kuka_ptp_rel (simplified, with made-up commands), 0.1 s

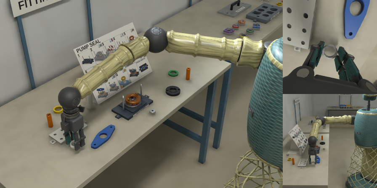R joints 96 13 73 63 102 79 -2, 926 28 50, 1 0 -100, -77 64 -1, 44. Torso joints 620. Base. Camera 632 1158 1112, 1 -81 -58, -100 -1 0

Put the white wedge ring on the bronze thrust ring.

PTP_REL {A1 1.11, A2 2.69, A3 -0.12, A4 3.90, A5 -0.04, A6 0.06, A7 1.08}
GRIP(35.9)
